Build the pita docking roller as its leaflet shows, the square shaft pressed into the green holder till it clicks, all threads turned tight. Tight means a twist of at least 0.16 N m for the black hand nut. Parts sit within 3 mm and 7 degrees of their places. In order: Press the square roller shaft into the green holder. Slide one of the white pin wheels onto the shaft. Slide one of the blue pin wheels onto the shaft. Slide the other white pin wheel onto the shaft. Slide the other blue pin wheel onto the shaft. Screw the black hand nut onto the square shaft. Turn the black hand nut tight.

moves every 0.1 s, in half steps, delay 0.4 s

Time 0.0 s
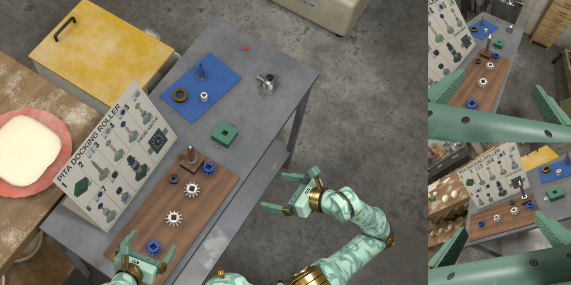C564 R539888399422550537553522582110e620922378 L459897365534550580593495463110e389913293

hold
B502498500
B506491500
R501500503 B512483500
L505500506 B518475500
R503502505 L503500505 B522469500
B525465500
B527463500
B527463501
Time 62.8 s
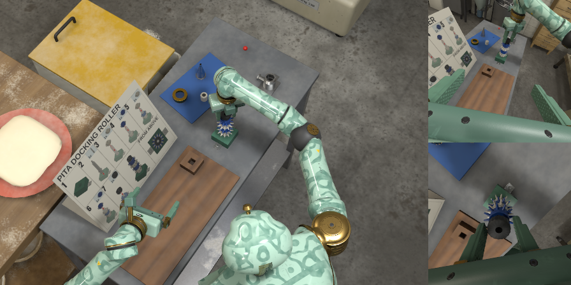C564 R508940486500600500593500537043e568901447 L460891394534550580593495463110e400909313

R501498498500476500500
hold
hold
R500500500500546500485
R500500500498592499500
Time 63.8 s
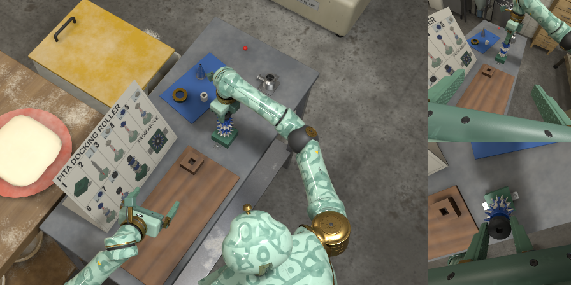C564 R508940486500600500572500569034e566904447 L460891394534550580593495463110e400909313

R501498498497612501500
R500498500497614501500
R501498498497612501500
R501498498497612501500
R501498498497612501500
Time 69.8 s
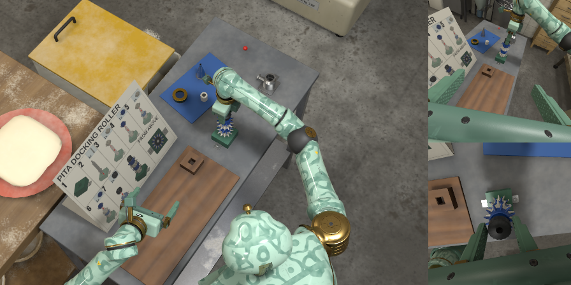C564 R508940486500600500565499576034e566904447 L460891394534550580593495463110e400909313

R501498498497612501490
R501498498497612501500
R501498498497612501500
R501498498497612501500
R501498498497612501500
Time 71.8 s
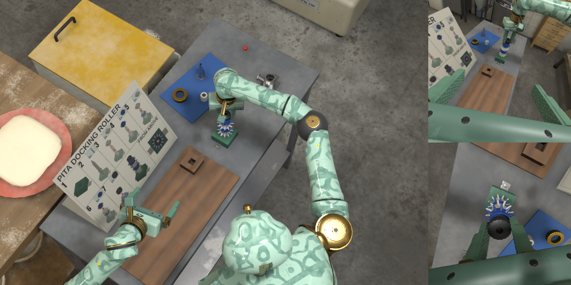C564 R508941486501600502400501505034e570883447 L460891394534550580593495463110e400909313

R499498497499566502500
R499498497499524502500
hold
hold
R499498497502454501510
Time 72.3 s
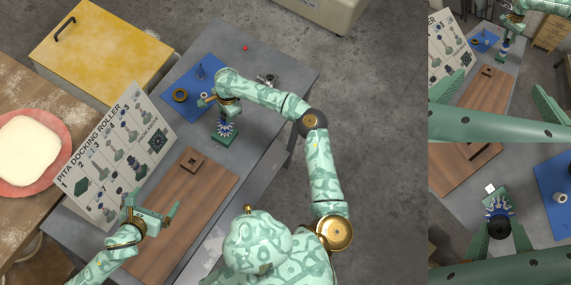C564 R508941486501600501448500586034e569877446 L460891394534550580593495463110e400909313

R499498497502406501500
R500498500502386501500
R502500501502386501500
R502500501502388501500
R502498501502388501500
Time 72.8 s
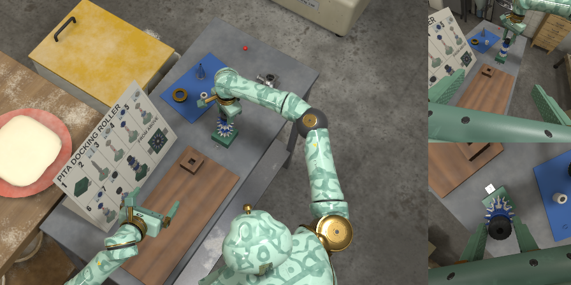C564 R508941485500600501427499568044e569878446 L460891394534550580593495463110e400909313

R500498500502388501500
R501500498503390499500
R503500499503390499500
R503500499502388501500
R500500500502388501500
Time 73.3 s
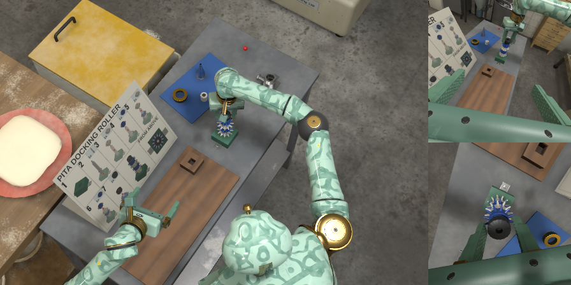C564 R508940486499600501405499470044e571885447 L460891394534550580593495463110e400909313

R500500500502388501500e500514500
R500500500503388499500
R501498498503388499500
R501498498502388501500
R501498498502388501500
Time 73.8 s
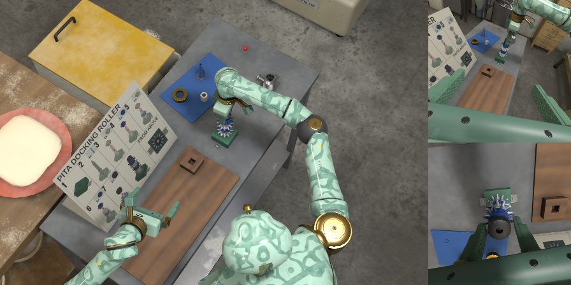C564 R508941486499600500467500406044e571890448 L460891394534550580593495463110e400909313

R501500498504388501500
R500500500504388501500
R502500501502388501500
R503500499503388499500
R501500498503388499500
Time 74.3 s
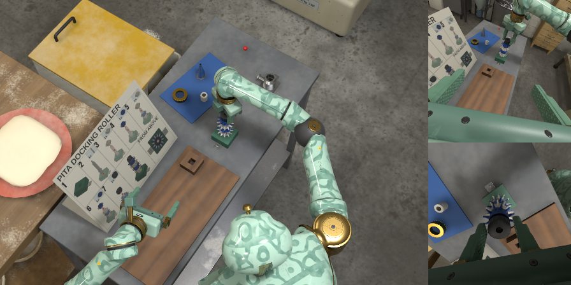C564 R508940485499600500572501431044e570896448 L460891394534550580593495463110e400909313

R500500500502388501500
R500500500502388501500
R501498498502388501500
R501500498502388501500
R502500501502396501500
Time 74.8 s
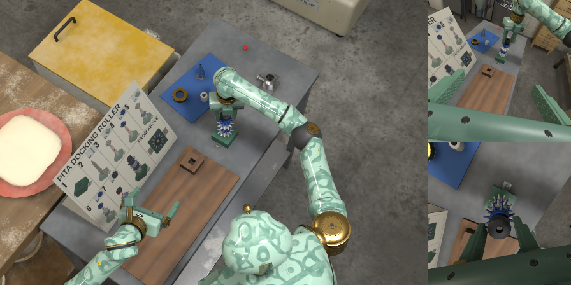C564 R508941486500600500596500527044e568901447 L460891394534550580593495463110e400909313

R502500501502434501500
R501498498502476501500
hold
hold
R500500500498546499484
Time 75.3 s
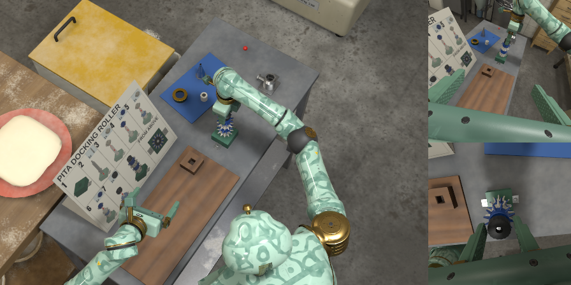C564 R508941486500600500538500592044e566906446 L460891394534550580593495463110e400909313

R500500500498592499500
R500498500498612499500
R500498500498608499500
R500498500498584499500
R500498500499556502490
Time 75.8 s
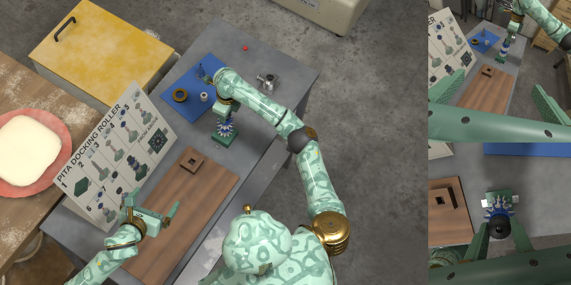C564 R508941486500600500564500577034e566904447 L460891394534550580593495463110e400909313

R500498500499540502500
R500498500497536501500
R500498500499536502500
R500498500499542502500
R500498500497568501500
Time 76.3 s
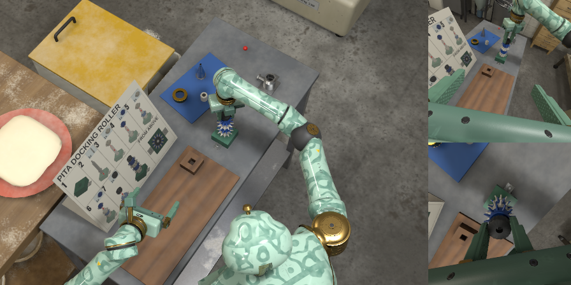C564 R508941485500600500598500518034e568900447 L460891394534550580593495463110e400909313

R500498500497596501500
R500498500497610501500
R500498500497610501500
R500498500497612501500
R501498498498612499500
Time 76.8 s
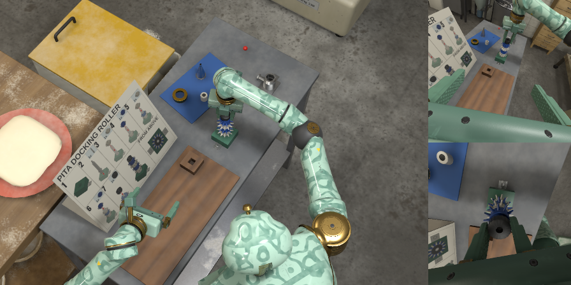C564 R508941485500600500593500462034e569897448 L460891394534550580593495463110e400909313

R501498498498612499500
R501498498497612501500
R501498498496614501500
R501498498496612501500
R501498498496612501500
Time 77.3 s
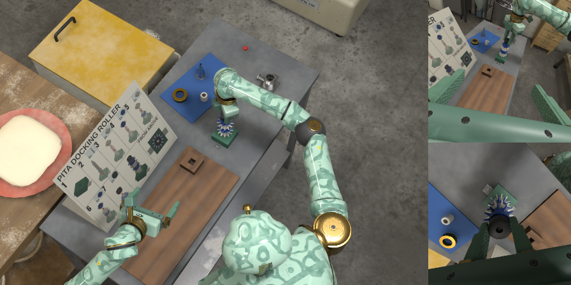C564 R508941486499600501525501403034e570894448 L460891394534550580593495463110e400909313

R501498498495612503500e501474498
R501498498495612503500
R501498496497612503500
R499498496497612503500
R499498497497612503500
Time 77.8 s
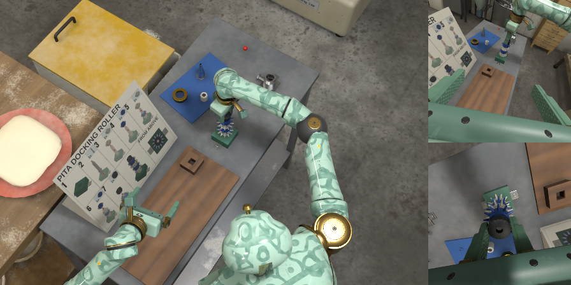C564 R508941486500600502422501437034e570887447 L460891394534550580593495463110e400909313

R499498497497612503500
R499498497497612503500
R499498497497612503500
R499498497499604502500
R499498497499566502500e497478495
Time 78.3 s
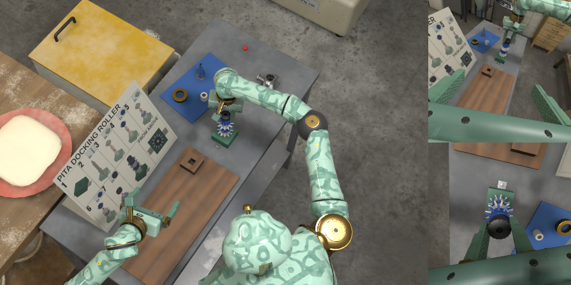C564 R508941486501600502403501526034e570882447 L460891394534550580593495463110e400909313

R499498497499524502500
hold
hold
R497498497500452500510
R497498497502406501500
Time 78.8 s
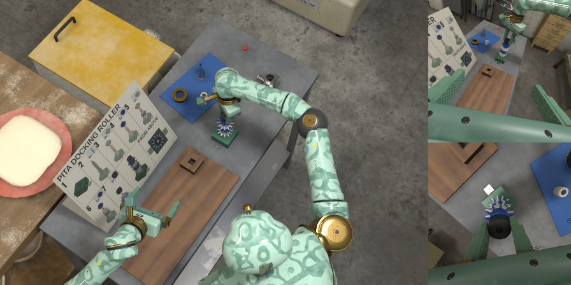C564 R509941486500600501452499588034e569877446 L460891394534550580593495463110e400909313

R499498497502388501500
R503500499502388501500
R502500501502386501500
R502500501502388501500
R502498501503388499500
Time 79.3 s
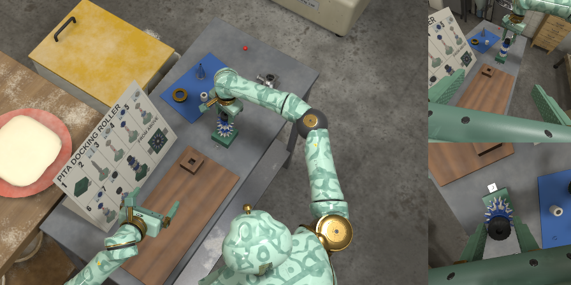C564 R508941485500600501420499560044e569878446 L460891394534550580593495463110e400909313

R500498500503388499500
R500500500502388501500
R501500498502388501500
R503500499503388499500
R501500498503388499500e496514501
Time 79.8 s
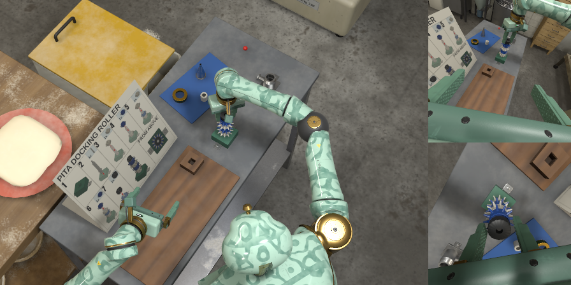C564 R508941486499600501413500451044e571886447 L460891394534550580593495463110e400909313

R500500500502388501500
R500498500502388501500
R501498498502388501500
R501500498503390499500
R501500498504390499500
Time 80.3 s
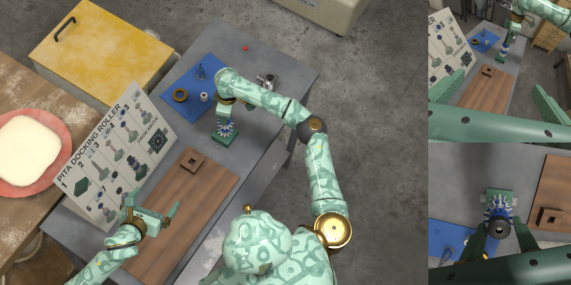C564 R508941486499600500498500400044e570891448 L460891394534550580593495463110e400909313

R501500498502388501500
R502500501502386501500
R502500501502388501500
R501500498502388501500
R501498498502388501500
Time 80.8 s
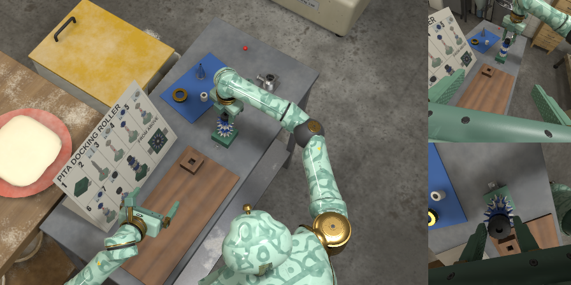C564 R508941485500600500585500447044e569897448 L460891394534550580593495463110e400909313

R500498500504388501500
R500500500504388501500
R502500501503388499500
R503500499503396499500
R501498498502434501500
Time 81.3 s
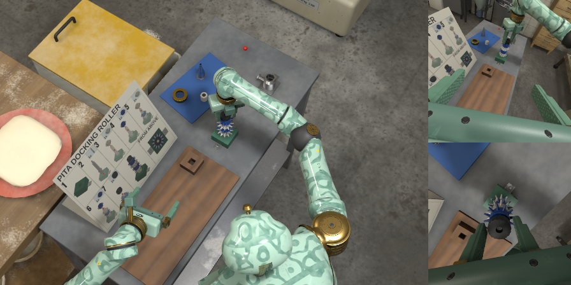C564 R508941486500600500593500537044e568901447 L460891394534550580593495463110e400909313

hold
hold
R500500500
R500500500500508500484
R500498500498546499500
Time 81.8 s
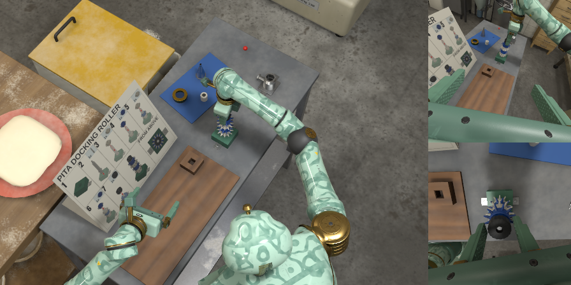C564 R508941485500600501536500593044e566906446 L460891394534550580593495463110e400909313

R501498498498588499500
R501498498498608499500
R501498498497612501492
R501498498497612501500
R500498500497612501500
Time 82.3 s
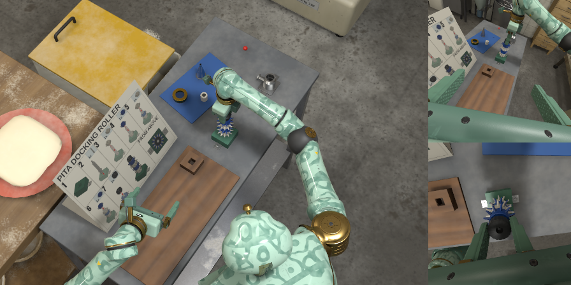C564 R508941486500600500557500582034e566905446 L460891394534550580593495463110e400909313

R500498500497612501500
R501498498497614501500
R501498498497612501500
R500498500497612501500
R501498498497612501500
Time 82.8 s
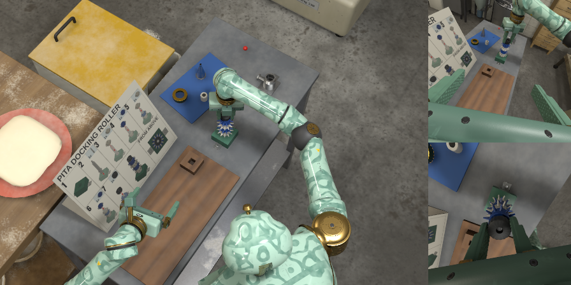C564 R508941486500600501600500493034e568900447 L460891394534550580593495463110e400909313

R501498498497612501500
R501498498497612501500
R501498498496612501500
R501498498496612501500
R501498498496612501500
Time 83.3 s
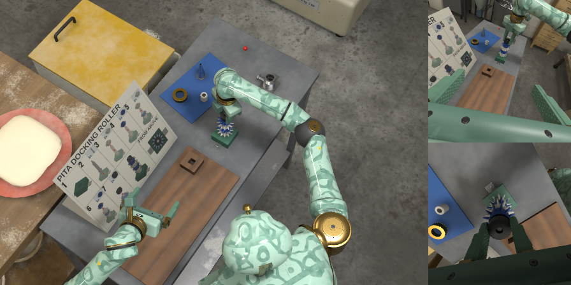C564 R508941486499600501545501410034e570895448 L460891394534550580593495463110e400909313

R501498498496612501500e501472498
R501498498496612501500
R501498498497612501500
R501498498497612501500
R499498497497612503500
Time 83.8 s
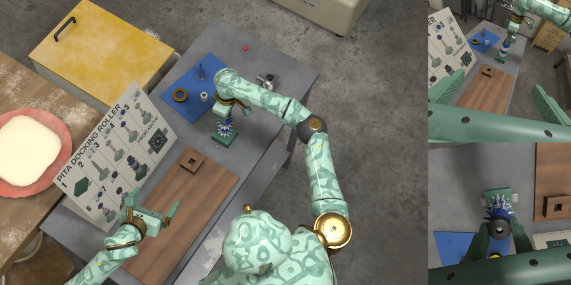C564 R508941486500600502437501422033e571888448 L460891394534550580593495463110e400909313

R499498497497612503500
R499498497497612503500
R501498498500476500500
R500498500503430499490
R500498500502468501490
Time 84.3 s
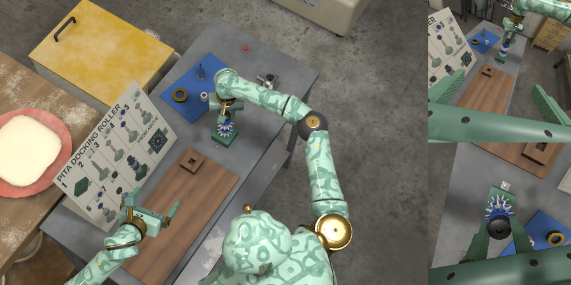C564 R508941486501600502400501504033e570883447 L460891394534550580593495463110e400909313

R500498500500500500490
R500498500500500500500
R500498500500506500500
R500498500500530500500
R500498500500548500500
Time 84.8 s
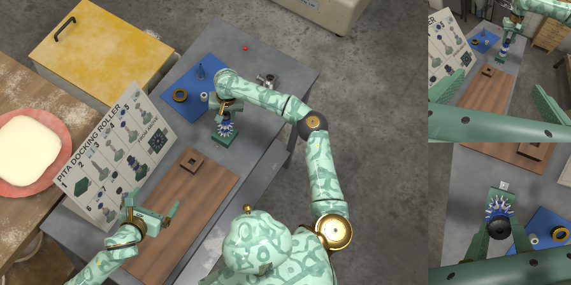C564 R508941486501600501400501504034e570883447 L460891394534550580593495463110e400909313

R500498500500536500500
hold
hold
R500498500500502500526
hold
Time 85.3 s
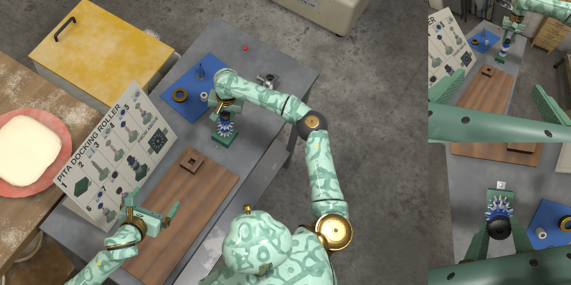C564 R508941486501600501403501526034e569882447 L460891394534550580593495463110e400909313

hold
hold
R503500499500500500505
R503488499
R501466498500500500510
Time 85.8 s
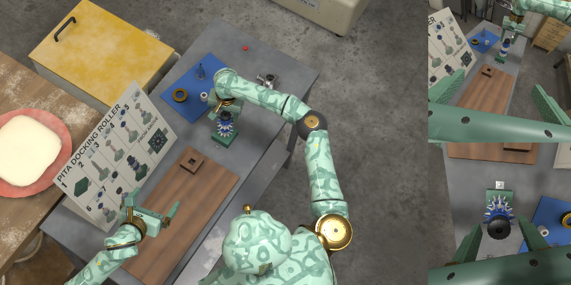C564 R508941486501600501404501528060e569882447 L460891394534550580593495463110e400909313

R506442487
R517422472500500500505
R524426463
R523444465
R515470478
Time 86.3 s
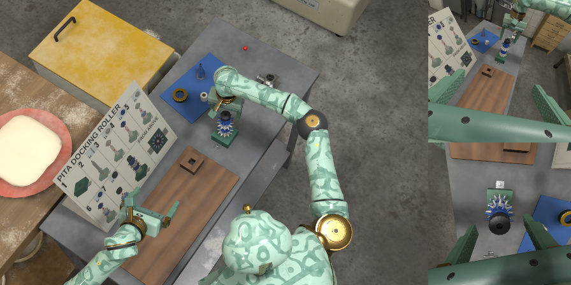C564 R508937486501600501404501528075e569881447 L460891394534550580593495463110e400909313

R507488490
hold
R501500498500500500500
hold
R500498500
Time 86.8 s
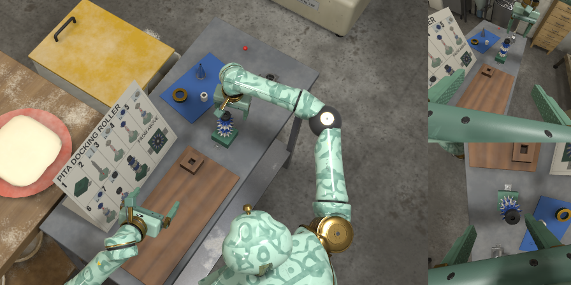C564 R513923478501600502404500529080e577871445 L460891394534550580593495463110e400909313

R500498500
hold
hold
hold
hold
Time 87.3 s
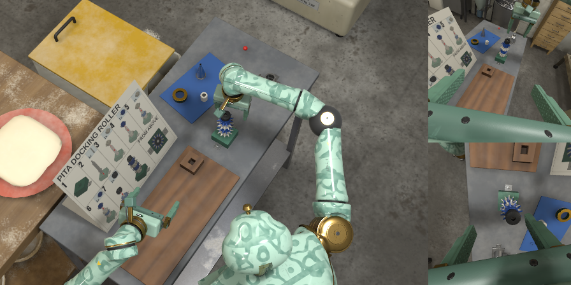C564 R513923478501600502404500529080e577871445 L460891394534550580593495463110e400909313

hold
hold
hold
hold
hold
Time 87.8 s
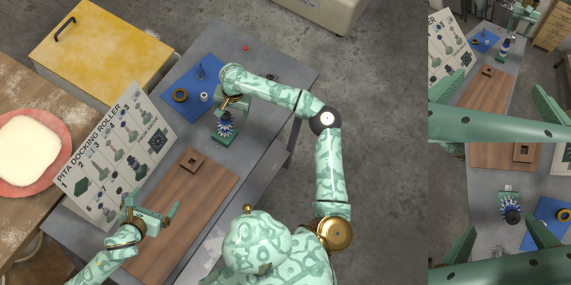C564 R513923478501600502404500528080e577871445 L460891394534550580593495463110e400909313

done
